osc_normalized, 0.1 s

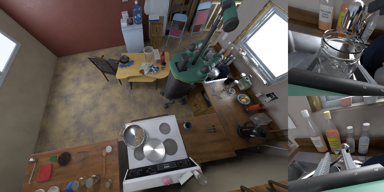R 730 214 171, 84 28 -46, 32 -95 1, 35. L 629 302 37, 90 -2 -43, -2 -100 0, 91. Base. Camera -770 -819 1528, 2 40 -92, 98 -19 -7

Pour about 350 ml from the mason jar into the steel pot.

[0.004, 0.004, -0.003, -0.009, 0.000, -0.006, 0.27, 0.000, 0.000, 0.000, 0.000, 0.000, 0.000, -0.47, 0.000, 0.000, 0.000]
